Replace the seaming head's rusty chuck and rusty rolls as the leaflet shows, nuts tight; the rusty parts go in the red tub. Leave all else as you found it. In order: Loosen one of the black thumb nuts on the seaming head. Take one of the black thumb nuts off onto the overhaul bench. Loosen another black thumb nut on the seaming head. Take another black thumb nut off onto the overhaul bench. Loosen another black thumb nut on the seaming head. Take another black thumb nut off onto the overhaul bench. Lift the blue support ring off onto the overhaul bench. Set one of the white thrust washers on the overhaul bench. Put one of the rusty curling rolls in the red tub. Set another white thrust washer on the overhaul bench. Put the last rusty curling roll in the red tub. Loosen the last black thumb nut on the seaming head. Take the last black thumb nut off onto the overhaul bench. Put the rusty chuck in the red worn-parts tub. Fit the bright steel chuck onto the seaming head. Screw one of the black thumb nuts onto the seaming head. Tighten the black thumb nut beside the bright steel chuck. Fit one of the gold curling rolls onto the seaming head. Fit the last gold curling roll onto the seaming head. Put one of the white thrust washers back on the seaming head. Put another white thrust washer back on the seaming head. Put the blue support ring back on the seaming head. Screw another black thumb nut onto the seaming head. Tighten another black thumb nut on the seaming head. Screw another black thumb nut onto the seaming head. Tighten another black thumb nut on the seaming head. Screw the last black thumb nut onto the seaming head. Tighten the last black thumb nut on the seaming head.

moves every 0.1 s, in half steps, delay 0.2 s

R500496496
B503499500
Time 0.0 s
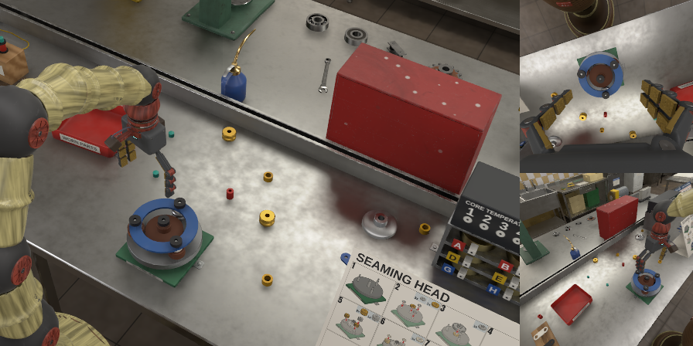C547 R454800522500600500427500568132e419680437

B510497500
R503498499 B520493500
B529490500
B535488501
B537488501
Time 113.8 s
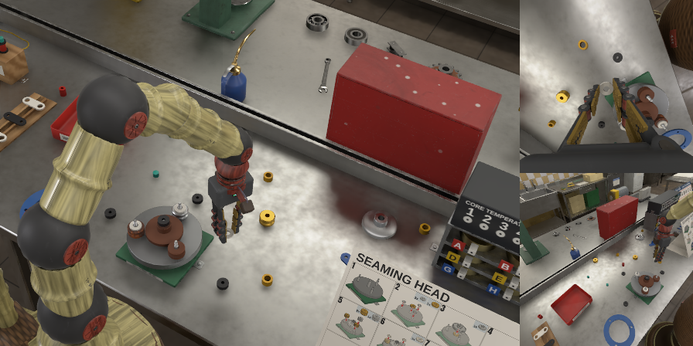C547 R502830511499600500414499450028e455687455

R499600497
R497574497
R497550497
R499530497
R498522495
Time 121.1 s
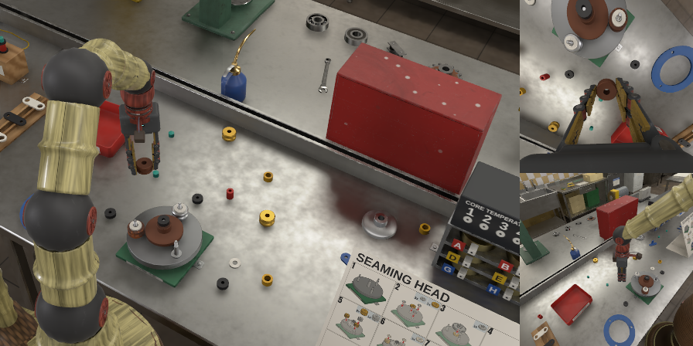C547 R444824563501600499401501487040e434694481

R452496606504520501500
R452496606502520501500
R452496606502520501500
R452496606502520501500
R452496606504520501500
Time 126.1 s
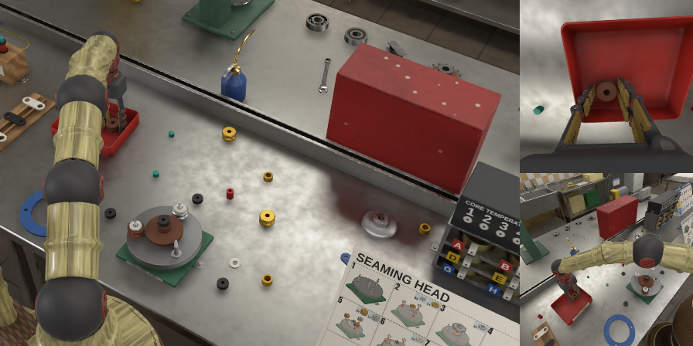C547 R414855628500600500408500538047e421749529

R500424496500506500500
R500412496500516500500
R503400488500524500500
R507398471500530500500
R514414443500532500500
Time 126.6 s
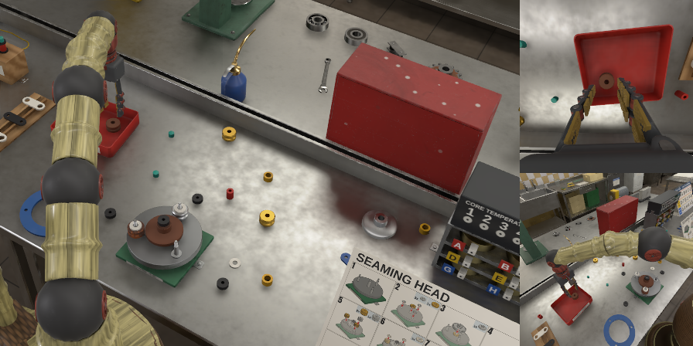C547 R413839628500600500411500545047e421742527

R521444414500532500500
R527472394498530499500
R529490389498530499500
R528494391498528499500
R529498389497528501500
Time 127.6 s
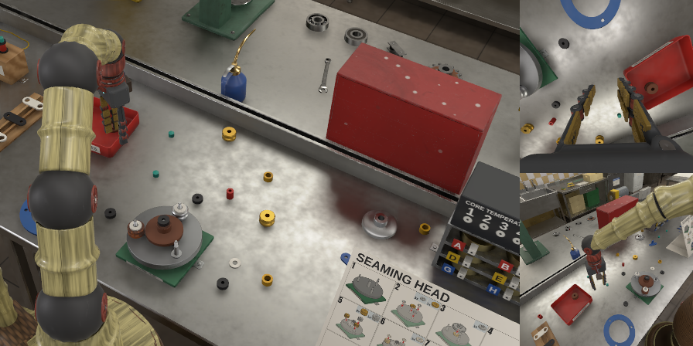C547 R427825581500600501445499584047e428700490

R529496389498528499500
R529496389497526501500
R529496389497526501500
R529496389498526499500
R529496389498528499500
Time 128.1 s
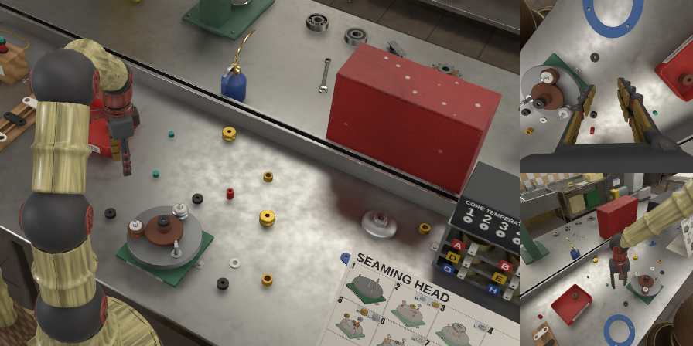C547 R435825554499600501467499594047e431690471

R529496389498528499500
R528496391498528499500
R526508401498526499500
R519530424498526499500
R513546451496520499500
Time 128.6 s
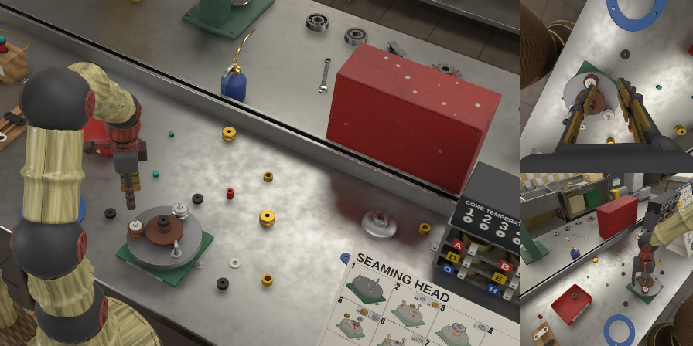C547 R442826527500600502490498599047e433684452

R506550479496512499500
R502540494
R499532497500500500500
R500518496
R500506496
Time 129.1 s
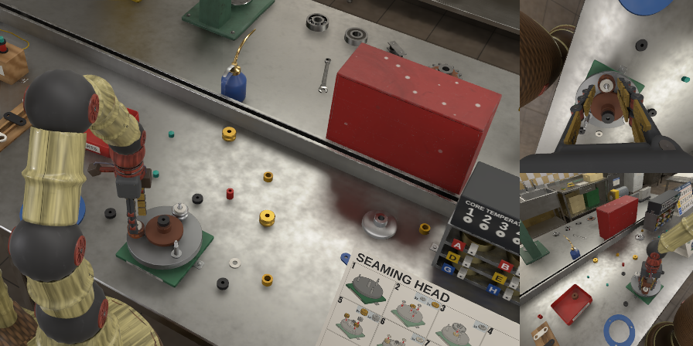C547 R444836522500600500500500600047e434686455

hold
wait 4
R501498498
hold
hold
R499498497
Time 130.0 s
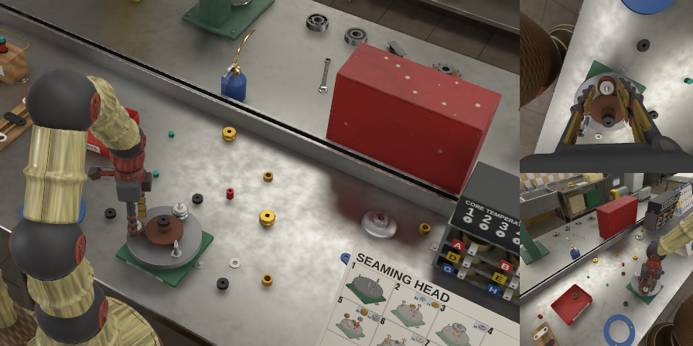C547 R444838521500600500499500600047e434687457

hold
hold
R501496498500500500472
hold
hold
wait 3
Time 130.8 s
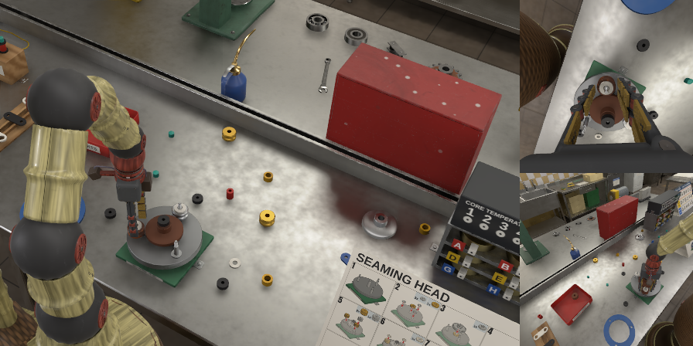C547 R444838522500600500499500600047e434687458

hold
hold
hold
hold
hold
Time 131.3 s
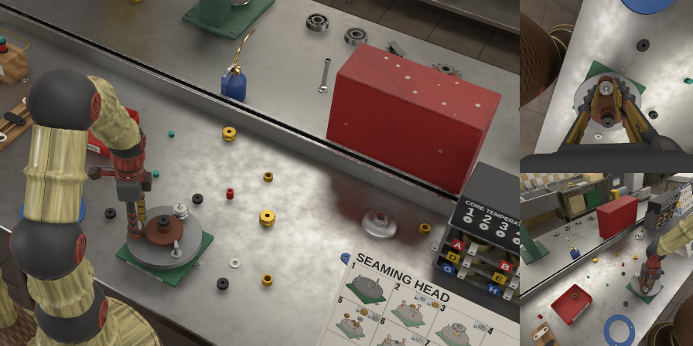C547 R444838522500600500499500600028e434687458

hold
hold
hold
R499478497
R499456497
R499436504
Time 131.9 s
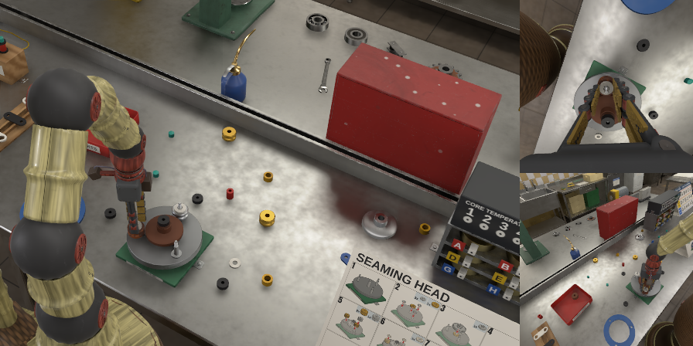C547 R444838522500600500499500600028e434687457

R497434512
R492452548
R487472583
R482492605
R480498610
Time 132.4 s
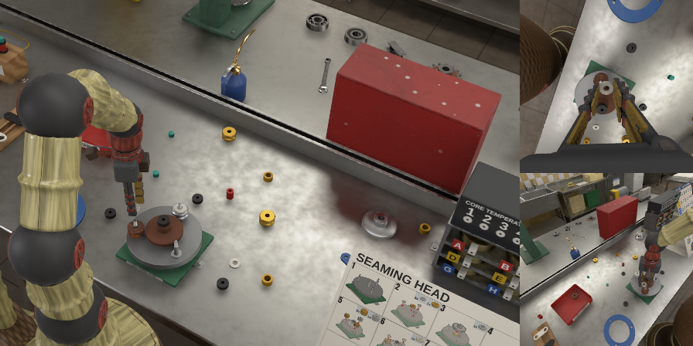C547 R442825527500600500499500600028e433684451

R480504604
R482510596
R486538578
R488570558
R493598529
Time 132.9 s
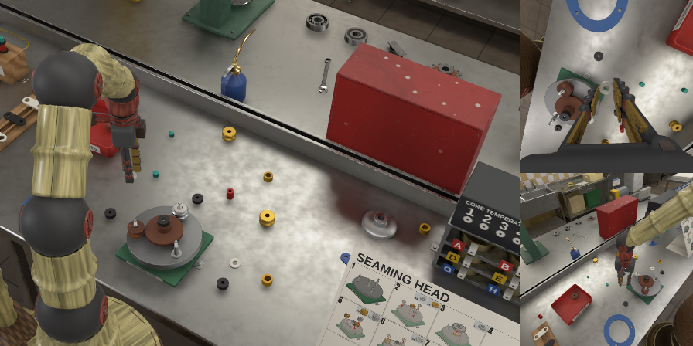C547 R437828556500600499499501600028e432693476

R498604510
R501598496
R501584492
R500560494
R500538494
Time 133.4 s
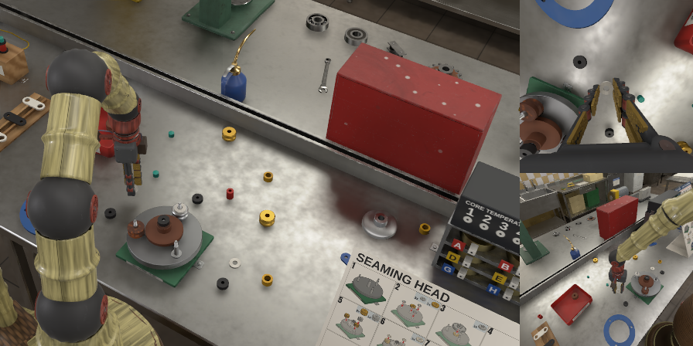C547 R436853561500600499499501600028e432705491

R501522498
R500518496
R501510496
hold
hold
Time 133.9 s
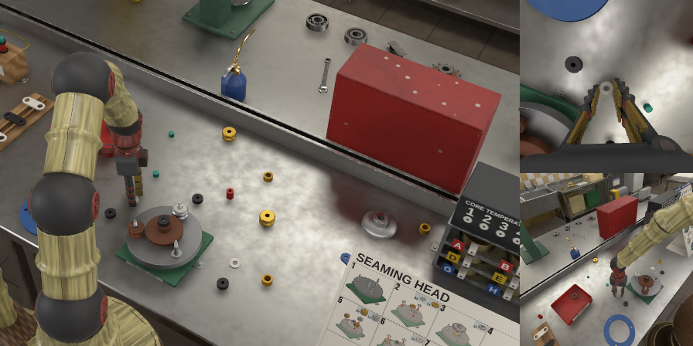C547 R436859561500600500499500600028e433708495

R501504496500500500526
hold
hold
hold
hold
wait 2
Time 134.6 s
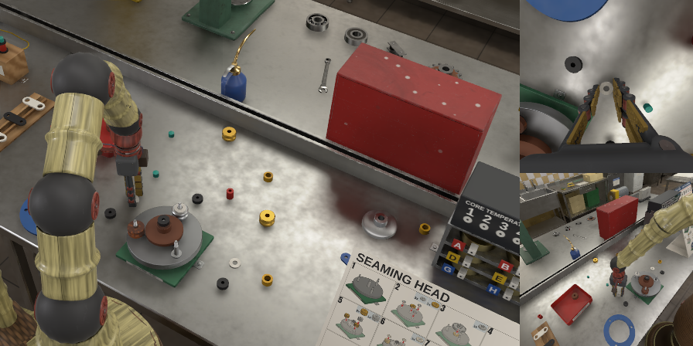C547 R436859561500600500499500600030e433709495

hold
hold
hold
R500486496
R500464496
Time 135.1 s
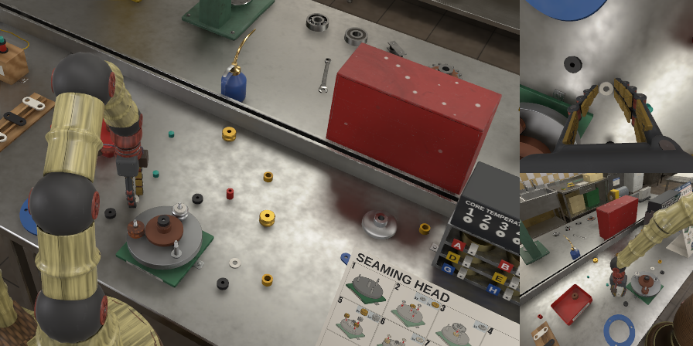C547 R436860561500600500499500600051e433709495

R501432498
R501406496
R500390494
R501384492
R504394474
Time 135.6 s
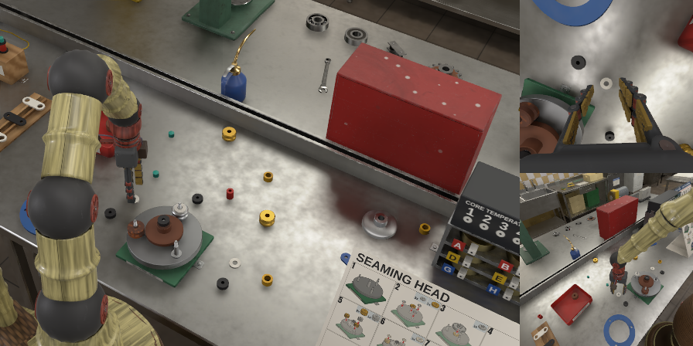C547 R436849561500600500499500600054e432703489

R509412445
R515440413
R518466395
R519488385
R520498383
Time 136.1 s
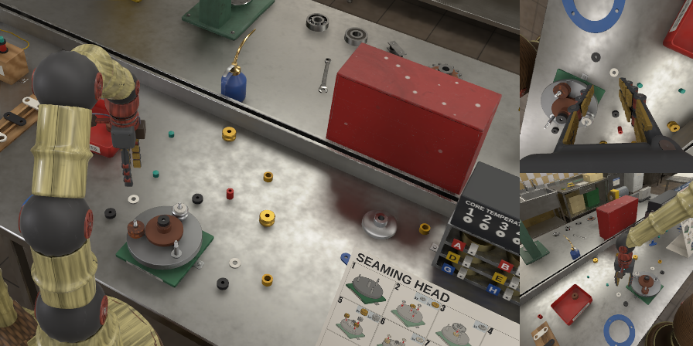C547 R438825549500600501499499600054e433688465

R518510393
R516526410
R510544437
R505552470
R502552490
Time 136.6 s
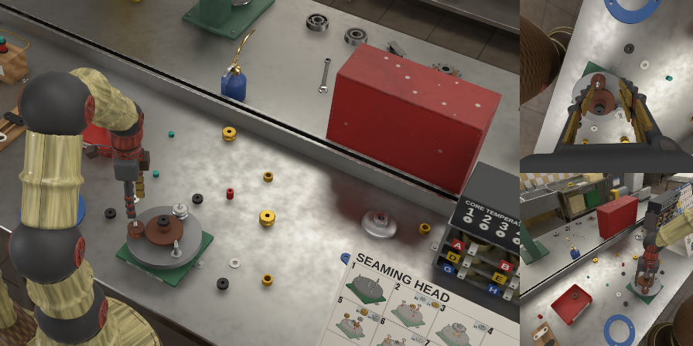C547 R443829523500600501499499600054e433685452

R501548498
R500540496
R500530496
R500520494
hold
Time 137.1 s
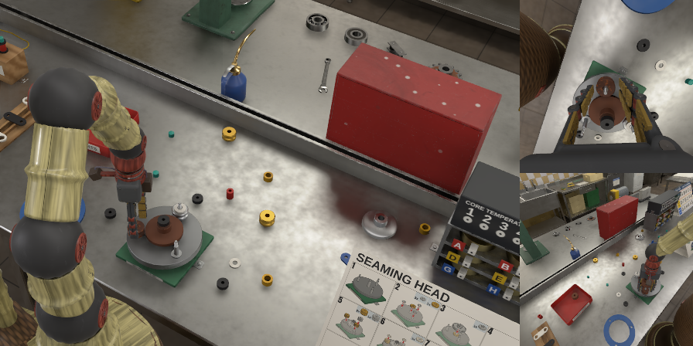C547 R444841522500600499499501600054e435689460

hold
hold
hold
R499496497502500501478
hold
R499498497500500500500
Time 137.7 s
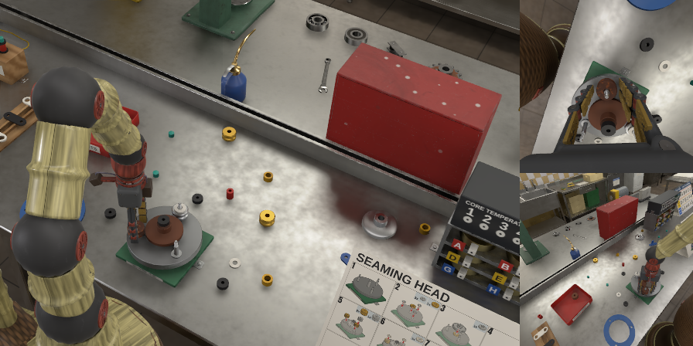C547 R444843521500600500499500600054e435689461

R501498498
hold
hold
hold
hold
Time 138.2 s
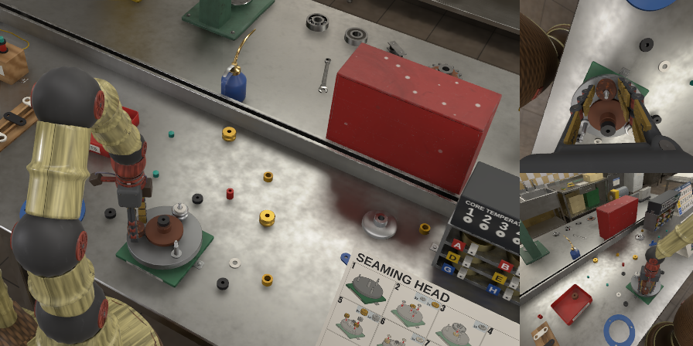C547 R444843522500600500499500600045e435689461

hold
hold
hold
hold
R500476496
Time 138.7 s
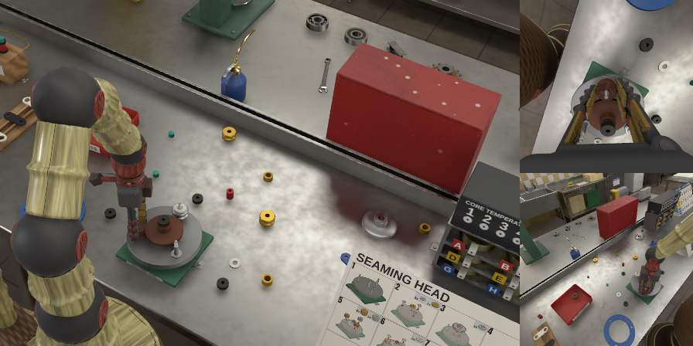C547 R444843522500600500499500600040e435689461

R500456496
R501438498
R500434500
R498430506500494500500
R493432519500486500500
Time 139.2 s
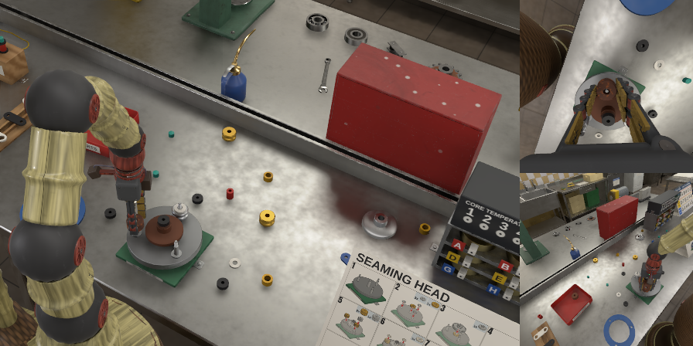C547 R444834521500600500499500600040e434686453

R483450549500476500500
R470472581500470500500
R463492599498468499500
R463496606500470500500
R463496604502470501500
